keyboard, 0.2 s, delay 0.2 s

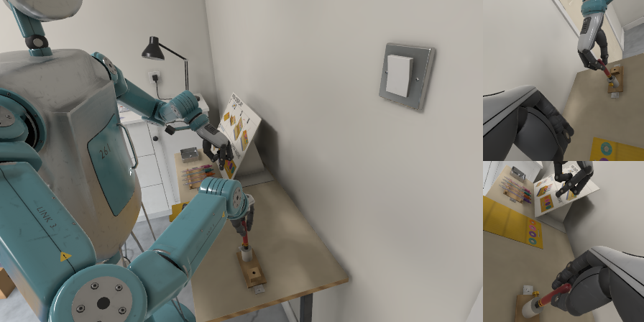R -36 499 561, 3 100 6, 37 -7 93, 4, tips 14 37 124, 24 57 126, 6 57 125. L -100 430 777, 6 100 -4, -88 8 47, 0, tips 21 -44 80, 17 -48 124, 6 -44 74. Base. Camera 1353, -4 47 88, 100 8 0

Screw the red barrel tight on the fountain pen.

R> d1 r1 w1 e25 x4
